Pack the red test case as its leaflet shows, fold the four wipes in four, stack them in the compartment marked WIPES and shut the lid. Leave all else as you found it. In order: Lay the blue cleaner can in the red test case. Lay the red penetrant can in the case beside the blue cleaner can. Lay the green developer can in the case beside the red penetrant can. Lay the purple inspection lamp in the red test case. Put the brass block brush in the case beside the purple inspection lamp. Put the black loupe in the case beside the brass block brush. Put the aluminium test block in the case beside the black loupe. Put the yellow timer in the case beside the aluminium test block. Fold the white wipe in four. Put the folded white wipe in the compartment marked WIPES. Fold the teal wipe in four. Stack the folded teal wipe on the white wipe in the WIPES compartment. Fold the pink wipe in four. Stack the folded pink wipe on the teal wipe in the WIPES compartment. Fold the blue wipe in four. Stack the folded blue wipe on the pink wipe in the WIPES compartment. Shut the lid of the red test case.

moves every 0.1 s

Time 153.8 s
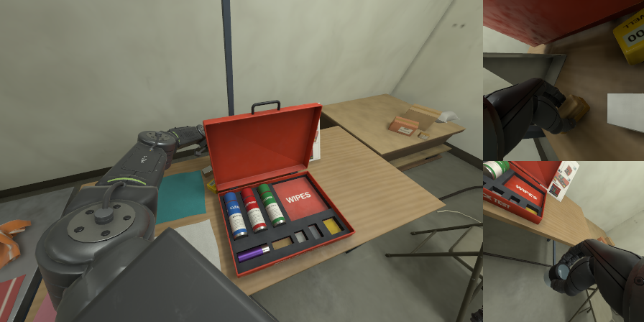C546 R625621242500600500518500598028t513518604i518559605m504560605r489553602l477555592e590595155 L473654400499598519401496513023t513480605i518445605m503445606r489447603l477446592e438576333 E535546

Lt501479494i500509497m500505498r500503499
Ri500487497m499492497 Lt500480494
Li499510497m500506498r501503499
Lt499482494
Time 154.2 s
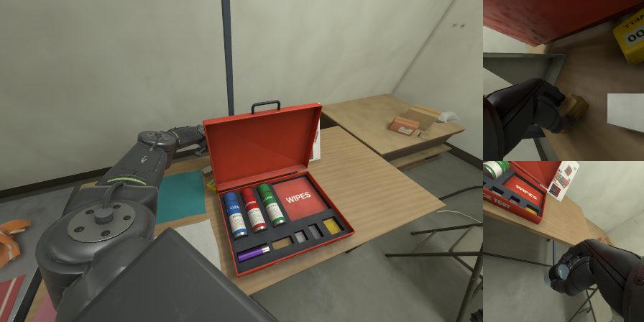C546 R625621242500600500518500598028t513519604i519560606m503559605r489553602l477555592e590595155 L473654400499598519401496513021t514478605i518444605m503445606r489447602l477449592e438576333 E535546

hold
hold
L499490497
L498479495
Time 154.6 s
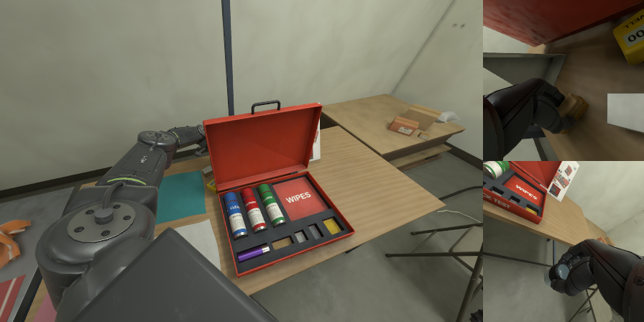C546 R625621242500600500518500598028t513519604i519559606m502559605r489553602l477555592e589595155 L473654400499598519401496513021t514478604i517444605m503445606r490447602l477449592e438576333 E535546

L494468491
L489462486
L480464478
L472471471
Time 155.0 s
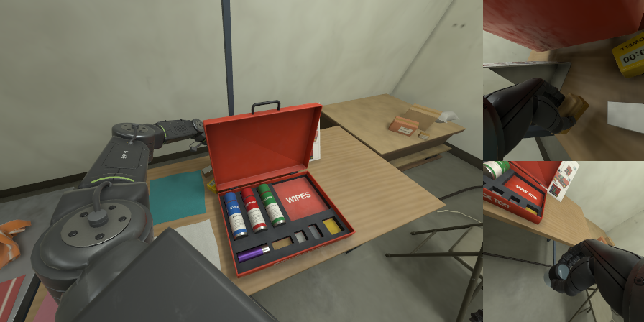C546 R625621242500600500518500598028t513519604i519559606m502559605r489553602l477555592e589595155 L470643396498598520401496512021t514478604i517444605m503445606r490447602l477449592e426568330 E535546

L464480464
L459486460t498482495
L457491456499499499500
L458493454498498499500
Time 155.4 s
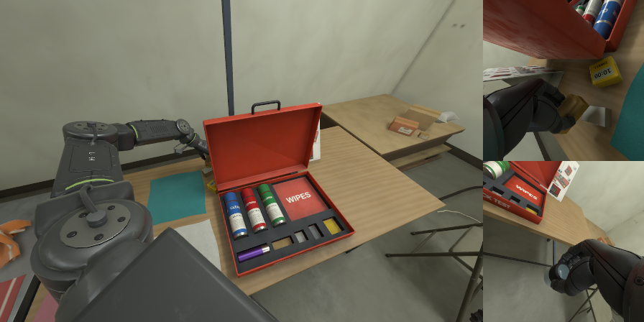C546 R625621242500600500518500598028t513519604i519559606m502559605r489553602l477555592e590595155 L458638384498598520401496512021t513478604i517444605m503445606r490447602l477449592e409561321 E535546

L460495451496496498500
L462496449494495498500
L465497448494494498500
L470498447494495498500
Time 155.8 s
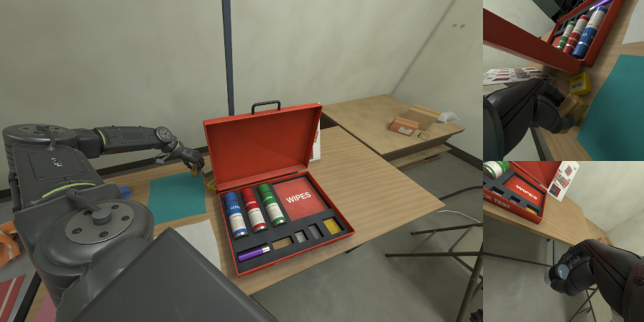C546 R626621242500600500518500598028t513519604i519559606m502559605r489553602l477555592e590595155 L446637368500599515400498507021t513478605i517444605m503445606r490447602l477449592e397555308 E535546

L479498445495498499500
L489497443496502499500e480485465
L500496442497506499500e484485468
L509496442498509499500e488487473
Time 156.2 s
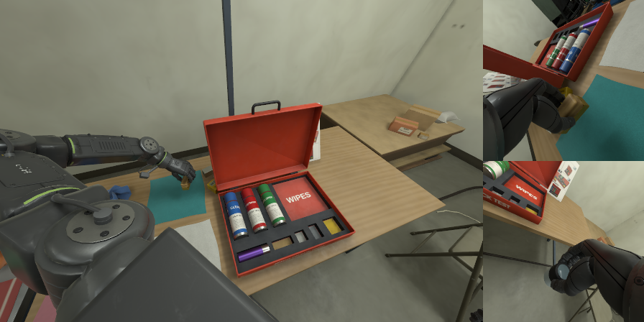C546 R626621242500600500518500598028t513519604i519559606m502559605r489553602l477555592e590595156 L441636350501599511400500507021t513478605i517444605m503445606r490447602l477449592e390549297 E535546

L515496441499511500500e491487477
L520496441499513500500
L524496444499514500500
L529496449499516500500
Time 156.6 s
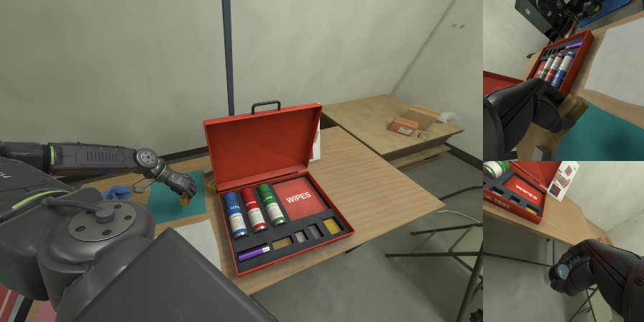C546 R626621243500600500518500598028t513519604i519559606m502559605r489553602l477555592e590595156 L447635332502599511402500520021t513478605i517444605m503445606r490447602l477449592e388545290 E535546

L537496459500517499500
L545496468500519499500
L553497476501520499500
L557497481501521499500
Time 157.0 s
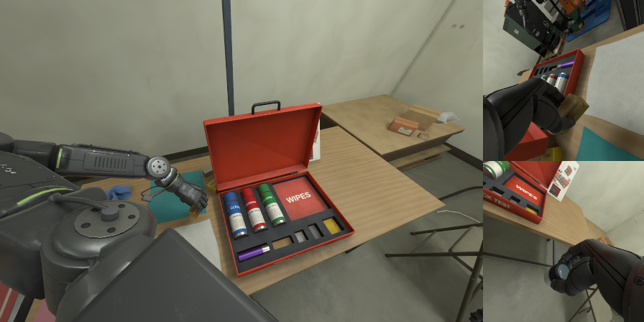C546 R626621243500600500518500598028t513519604i519559606m502559605r489553602l477555592e590595156 L461634320504599510408500540021t513479605i517444605m503445606r490447602l477449592e390545295 E535546

L559497483501522499500
Rt501521494m501492498 L559497484501522498500t498482494
L560497484501522498500
L561497483502522498500
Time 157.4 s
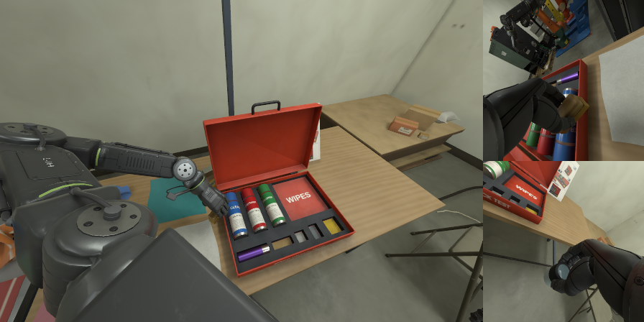C546 R626621242500600500518500598028t513519604i519560606m503559605r489553602l477555592e590595156 L478633315508599510419500559021t513478604i517444605m503445606r490447602l477449592e397554309 E535546

L561497483502522499500
L560498482502522499500
L558500481502521498500
Ri498486496m501492497 L556501480503521498500e558528535
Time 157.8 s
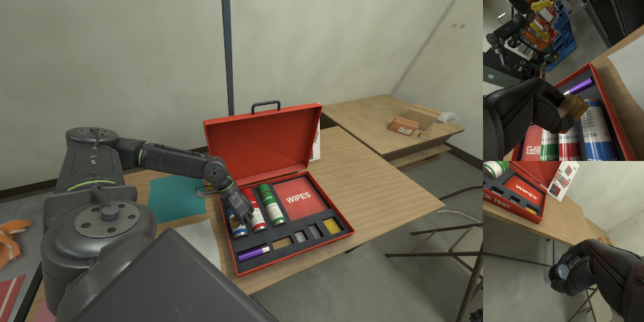C546 R626621242500600500518500598028t513519604i519559606m503560605r489553602l477555592e590595156 L500632309512599509439500579021t512479604i517445605m503445606r490447602l477449592e413566323 E535546

L555503479503521498500
L555504478503522499500
L554505478503521499500
L551508479502520499500
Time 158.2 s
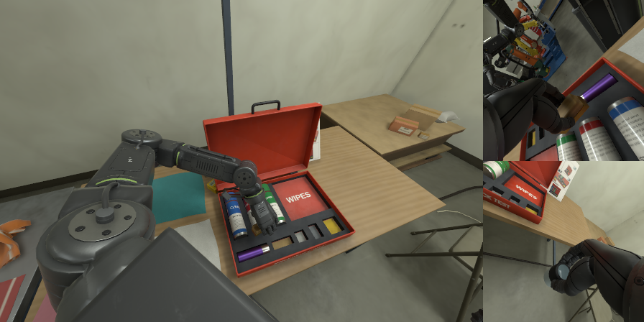C546 R625621242500600500518500598028t513518604i518559606m503559605r489553602l477555592e590595155 L518634303515598509460497592021t512479604i517445605m503445606r490447602l477449592e434575332 E535546

L544515482502516498500
L536523486502513498500
L526527491
L516526495501504499500
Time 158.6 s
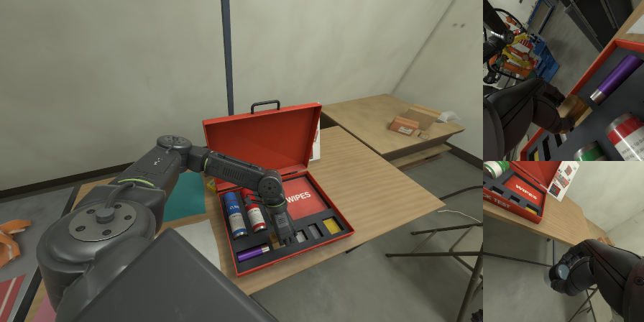C546 R625621242500600500518500598028t513518604i518559606m503559605r489553602l477555592e589595155 L532640298517598509475496597021t512479604i517445605m503445606r490447602l477449592e450581334 E535546

L508518497
hold
L500503499
hold
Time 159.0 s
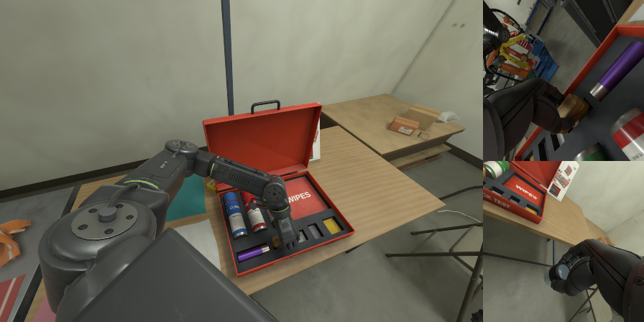C546 R625621242500600500518500598028t513518604i518559606m503559605r489553602l477555592e589595155 L534645297518598509476496597021t512479604i517445605m503445606r490447602l477449592e453584333 E535546

hold
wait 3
L498499501t499482495i501509498r500504498
Le501496501
hold
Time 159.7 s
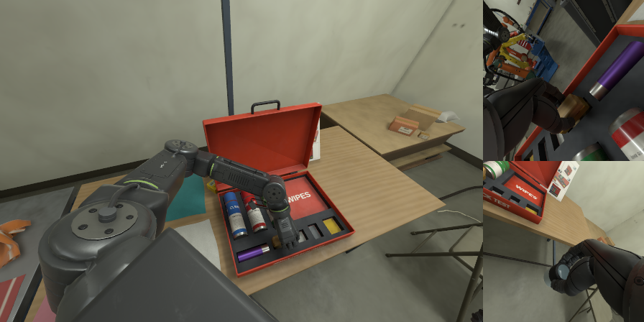C546 R625621242500600500518500598028t513518604i518559606m503559605r489553602l477555592e589595156 L534645297518598509476496597021t512479604i518445605m503445606r489447602l477449592e453584333 E535546

hold
hold
hold
L499500499m501505499r500503499
L500502499500501500500
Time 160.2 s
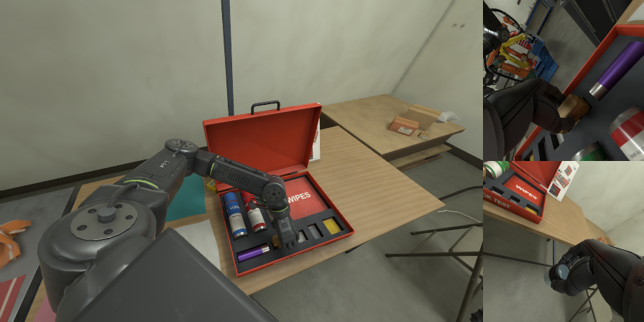C546 R625621242500600500518500598028t513518604i518559606m503559605r489553602l477555592e589595155 L534645297518598509476496597021t512479605i518445605m503446606r489447602l477449592e453583333 E535546

L501503498
L501504498
L501505498
L501507498
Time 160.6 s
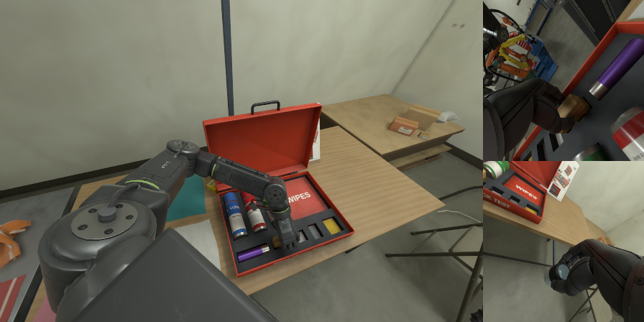C546 R625621242500600500518500598028t513518604i518559606m503559605r489553602l477555592e589595155 L535647297518598508477496597021t512479605i518445605m504445606r489446602l477449592e454584333 E535546

L500508498
L500508499
L499508499
L499507499
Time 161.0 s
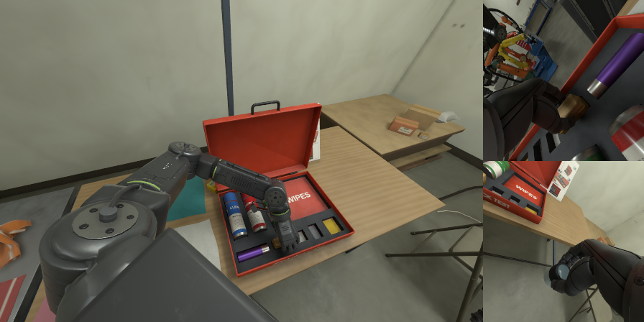C546 R625621242500600500518500598028t513518604i518559606m503559605r489553602l477555592e589595155 L535649297518598508477496597021t512479605i518445605m504445606r489446602l477449592e455586332 E535546

L499506499
L499505500
hold
hold
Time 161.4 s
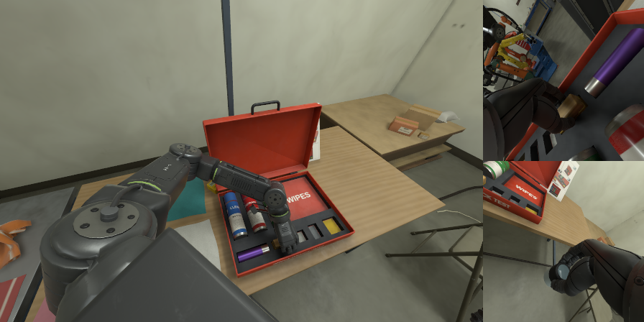C546 R625621242500600500518500598028t513518604i518559606m503559605r489553602l477555592e589595156 L535651297518598508477496597021t512479605i518445605m504445606r489446602l477449592e455587332 E535546

hold
Lt500481495m500505498
hold
hold
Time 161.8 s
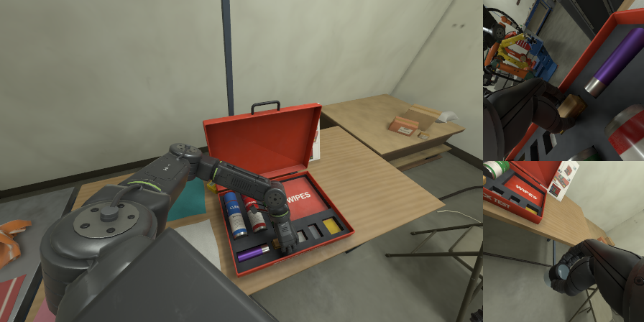C546 R625621242500600500518500598028t513518604i518559606m503559605r489553602l477555592e589595156 L535651297518598508477496597021t512479605i518445605m504445606r489446602l477449592e455587332 E535546

hold
hold
Lt501485496i499507498m500504498r500502499
Lt500494499i500503499m500502499r500501500
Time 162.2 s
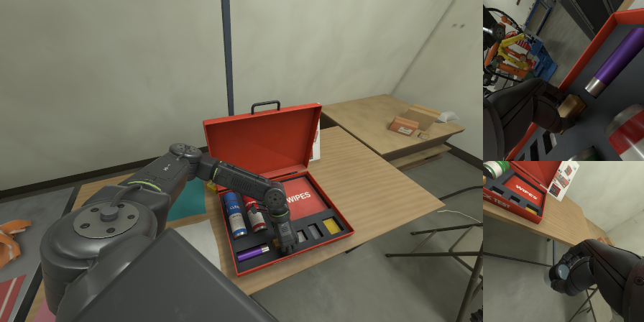C546 R625621242500600500518500598028t513518604i518559606m503559605r489553602l477555592e589595156 L535651297518598508477496597021t513479605i518445605m503445606r489446602l477449592e455587332 E535546

Lt500501500i500499500m500499500r500499500
Ll500498500
Lt500501500i500498500m500498500r500498500l500497500
Lt500501500i500497500m500497500r500497500l500497500
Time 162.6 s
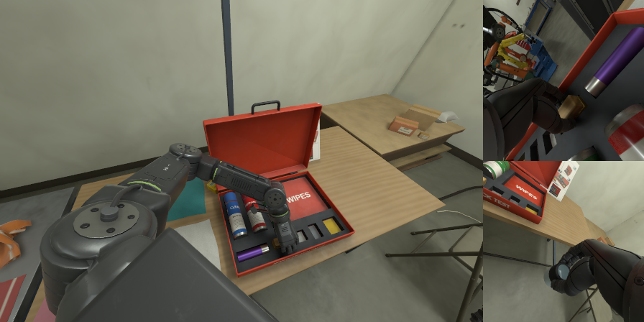C546 R625621242500600500518500598028t513518604i518559606m503559605r489553602l477555592e589595156 L535651297518598508477496597025t513482605i518444605m503444606r489445602l477447592e455587332 E535546

Lt500504499i500493500m500494500r500494500l500494500
Lt500504499i500491500m500493499r500493500l500491500
Lt500502500i500491501m500496500l500491500
Lm500498500r501497500l500493500
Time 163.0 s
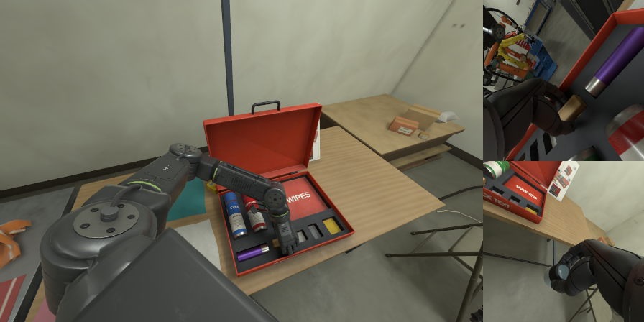C546 R625621242500600500518500598028t513518604i518559606m503559605r489553602l477555592e589595156 L535651297518598508477496597036t512485604i518437605m503437605r489437602l477437592e455587332 E535546

Lt500499500i499496500
hold
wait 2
L499496499i500499501
L499491499i501500501
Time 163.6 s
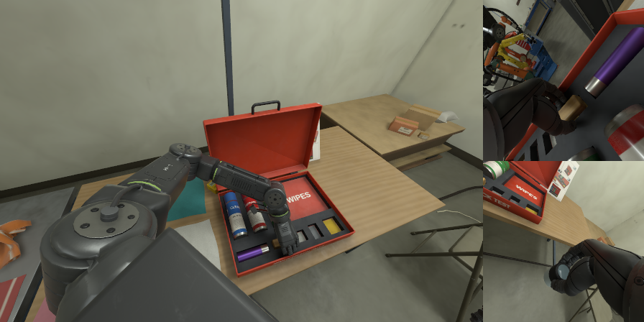C546 R625621242500600500518500598028t513518604i518559606m503559605r489553602l477555592e589595156 L535651297518598508477496597036t512484604i517434605m503437606r490437602l477435592e455587332 E535546

L499483500i501502500
L499478500i500504500
L498475500
L496474500500499500500t500503500i500498500m500497500r500497500l500497500
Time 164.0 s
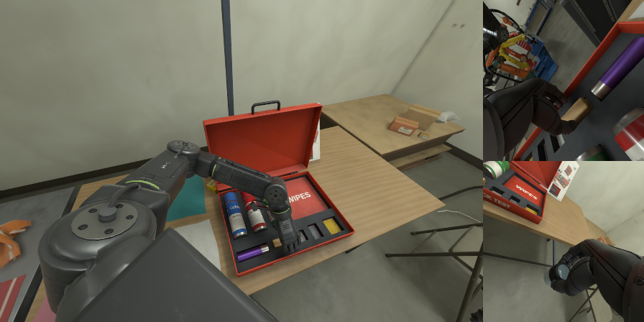C546 R625621242500600500518500598028t513518604i518559606m503559605r489553602l477555592e589595155 L535645297518598509477496597035t512484604i517437606m503437606r490437602l477435592e455584333 E535546

L491475503499496500500t500508500i500493500m500492500r500492500l500492500
L483479506499492501500
L474484510498488501500
L466488513498484502500
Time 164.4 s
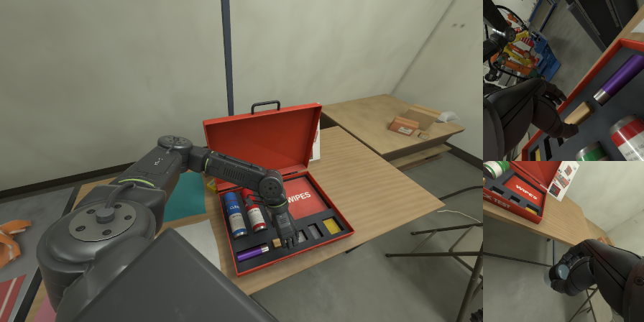C546 R625621242500600500518500598028t513518604i518559606m503559605r489553602l477555592e589595156 L530638298517598509470496595049t512491604i518430606m503429606r490429602l477427592e448580334 E535546

L460491515497481502500
L457494517497479502500e447481491
L456494517497479502500
L456494517497479502500
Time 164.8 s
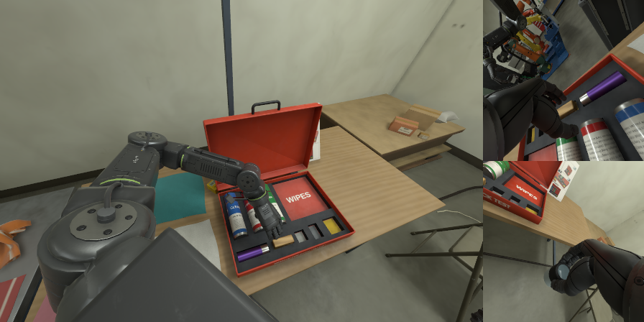C546 R625621242500600500518500598028t513518604i518559606m503559605r489553602l477555592e589595155 L518635304513599509450499586050t512492604i518430606m503429606r490429602l477427592e431575331 E535546

L456494517497479502500
L456495517497479502500
L454496517497479502500
R498499500 L452497517497479502500
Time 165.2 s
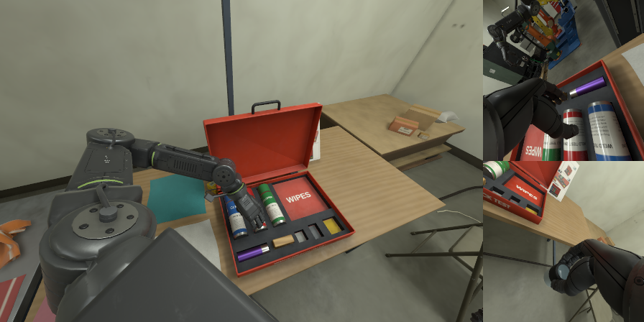C546 R625621242500600500518500598028t513518604i518559606m503559605r489553602l477555592e590595156 L503634309509599508430500572050t512492604i518430606m503429606r490429602l477427592e415567324 E535546

R494500505500497500500 L449499517497479502500
R489501512500493500500 L446501517497479502500
R482503522500488500500 L442503517497479502500
R476504529500484500500 L440503517497479502500
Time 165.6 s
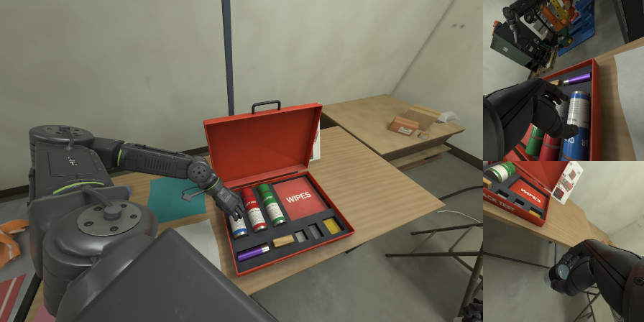C546 R623622246500600500512500599028t513518604i518559606m503559605r489553602l477555592e592595157 L486634315505600506415501553050t512492604i518430606m503429606r490429602l477427592e401558313 E535546

R472505535500481500500 L440503517497479502500
R469505538500480500500 L440503517497479502500
R467505540500478500500 L441503517497480502500e480478464
R466505541501478500500e520504536 L443503518497480502500t500502500i500497500m500498500r500498500l500498500e484482467
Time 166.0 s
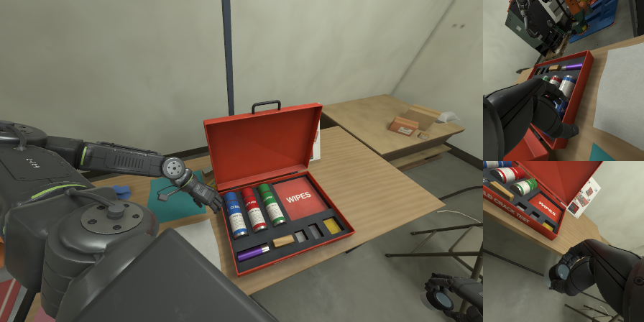C546 R613623258500600499490501599028t513518604i518559606m503559605r489553602l477555592e599594165 L466635321502600503405501532050t512492604i518430606m503429606r490429602l477427592e392548301 E535546

R465505542501477500500e518505540 L447503520497480501500t500508500i500492500m500493500r500492500l500494498
R466505541501478501500e518503541 L452503523498479501500t500510500i500490500m500491500r500490500l500492497
R466505541501478501500e517502543 L462503528498479501500r500493500
R466505540501478500500e516500544 L471503534499479501500
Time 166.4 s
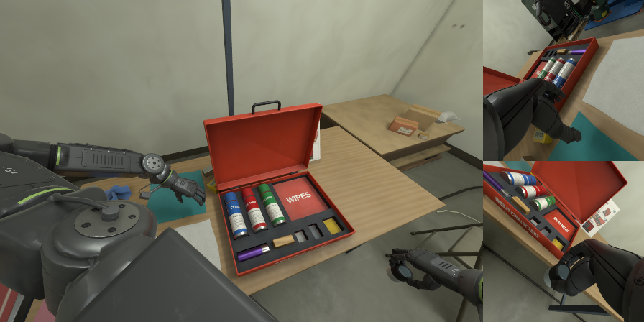C546 R604625270500600500468501595028t513518604i518559606m503559605r489553602l477555592e605595179 L452636327501600501401501512066t512500604i518421606m503422606r490420602l477421590e389544292 E535546

R465505538501480500500e511502545 L479503539500479501500
R463506536500482500500e508503544 L484502542500478501500
R459506532500485500500e504505541 L486502544501478500500
R456507528500487500500e498509538 L488502545501478500500
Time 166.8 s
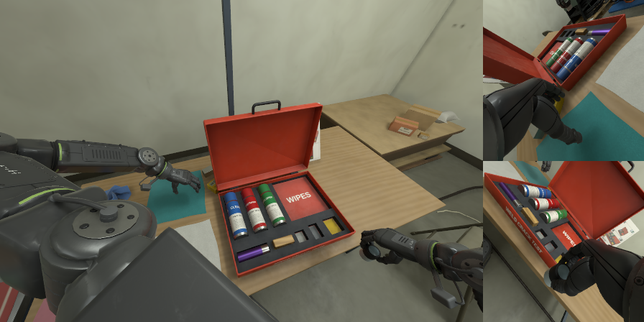C546 R591628284501600499446501584028t513518604i518559606m503559605r489553602l477555592e608596193 L444637342500600499401500484070t512502604i518420606m503420606r490419602l477418589e389546294 E535546

R453507525501490501500e493513535 L491502546501479500500
R452507523501491501500e489515534 L496502546500479500500
R451507522501492501500e492510534 L505503547500481500500
R451508522501492500500e491508535 L514503547501483500500
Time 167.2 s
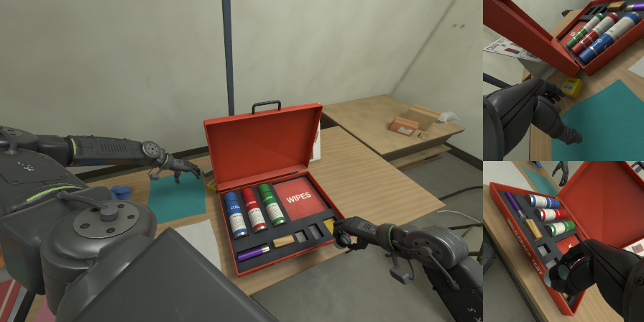C546 R575630292500600500437500578028t513518604i518559606m503559605r489553602l477555592e606600204 L442638357500600499408500461070t512502604i518420606m503420606r490419602l477418589e392549300 E535546

R453510522500493500500e489509535 L522504548501484500500
R455513520500493500500 L527505548501486500500
R461519518 L530508546501487500500
R468524515501496500500 L529511541501489500500
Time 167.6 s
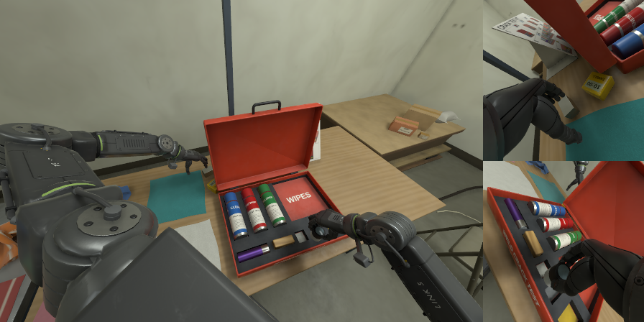C546 R560635299500600499432501573028t513518604i518559606m503559605r489553602l477555592e602604215 L450640373501600499416500446070t512502604i518420606m503420606r490419602l477418589e398555309 E535546

R477526511 L525513532501492500500
R485524507 L520513522
R492516503 L513510512501498501500
hold
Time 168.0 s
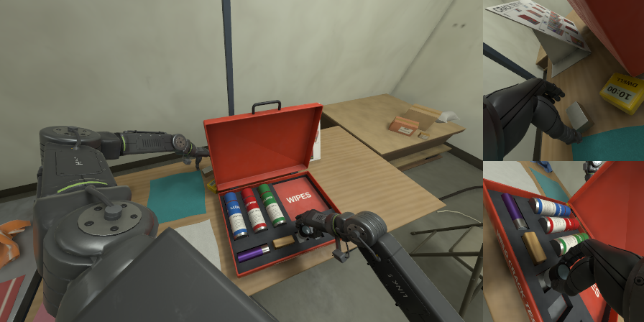C546 R554642302500600500430501571028t513518604i518559606m503559605r489553602l477555592e597608218 L456644382501600499420500441070t512502604i518420606m503420606r490419602l477418589e405561316 E535546

hold
hold
hold
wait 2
R502500498 L501498498
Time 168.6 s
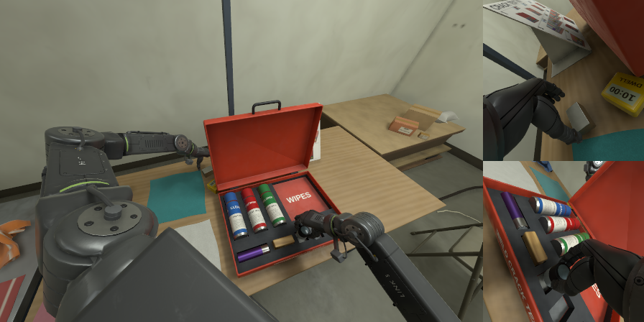C546 R554643303500600500430500572028t513518604i518559606m503559605r489553602l477555592e596608218 L457645383500600500420500440070t512502604i518420606m503420606r490419602l477418589e405562316 E535546

L502498498
hold
R501499498
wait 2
R500501499 L500501498t500498501i500501500r500503500l500503501
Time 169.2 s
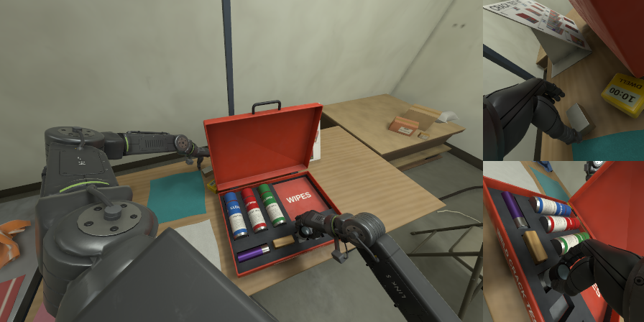C546 R554643303500600500430500572028t513518604i518559606m503559605r489553602l477555592e597608218 L458645383500600500420500440070t512502604i518420606m503420606r490419602l477418589e405562316 E535546

R500502499 L500503498t500493501m500501500
R500505499 L500505498t500498500m500502500r500502500l500501500
R500506499 L500507499t500499500m500501500l500500501
R500508498 L500508499t500493500i500504500m500503499
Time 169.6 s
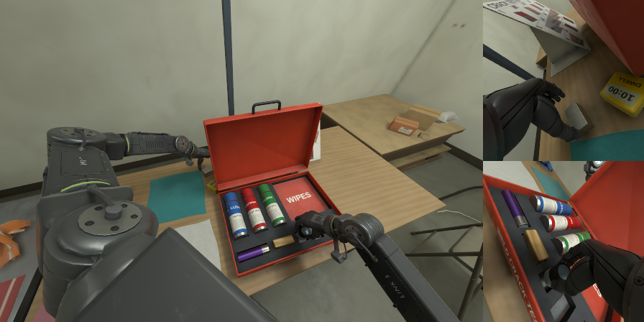C546 R554644303500600500430500572028t513518604i518559606m503559605r489553602l477555592e596608218 L458646383500600500420500440065t512498605i518421606m503421606r490422602l477421590e406562317 E535546

R500508498 L500510498t500501500i500500499m500500499
R500509498 L500510498t500495500i500502500m500502500
R500509499 L500510498t500504500i500499500m500500501
R500508499t500521494 L499510499500499500500t500503499
